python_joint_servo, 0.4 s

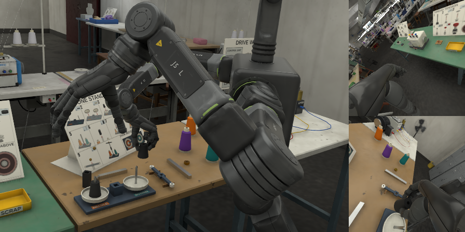R joints 91 26 -111 96 -71 102 33, 355 -164 156, 0 -1 -100, -81 -58 1, 25, tips 15 26 124, 24 65 125, 6 66 126, -10 43 56, -22 42 51. L joints 115 91 -74 121 84 -100 43, 332 433 451, 0 -1 -100, -96 -30 1, 96, tips 15 12 123, 21 -106 124, 4 -106 125, -13 -107 122, -28 -104 102. Torso joints 377. Base. Camera 93 1070 711, 12 -94 -32, -99 -15 7
right.servo_j([1.588, 0.454, -1.930, 1.668, -1.242, 1.773, 0.569])
right.gripper.move(0.025)
right.move_thumb(0.015, 0.026, 0.124)
right.move_index(0.024, 0.065, 0.125)
right.move_middle(0.006, 0.066, 0.126)
right.move_ring(-0.010, 0.043, 0.056)
right.move_little(-0.022, 0.042, 0.051)
left.servo_j([2.002, 1.582, -1.286, 2.107, 1.469, -1.737, 0.754])
left.gripper.move(0.096)
left.move_thumb(0.015, 0.012, 0.123)
left.move_index(0.021, -0.106, 0.124)
left.move_middle(0.004, -0.106, 0.125)
left.move_ring(-0.013, -0.107, 0.122)
left.move_little(-0.028, -0.104, 0.102)
torso.move(0.377)
base.move(0.000, 0.000, 0.000)

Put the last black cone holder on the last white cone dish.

right.servo_j([1.560, 0.279, -1.888, 1.516, -1.201, 1.788, 0.597])
right.gripper.move(0.010)
right.move_thumb(0.017, 0.043, 0.120)
right.move_index(0.023, 0.056, 0.122)
right.move_middle(0.006, 0.056, 0.121)
right.move_ring(-0.010, 0.043, 0.055)
right.move_little(-0.021, 0.041, 0.051)
left.servo_j([2.005, 1.576, -1.283, 2.107, 1.471, -1.743, 0.759])
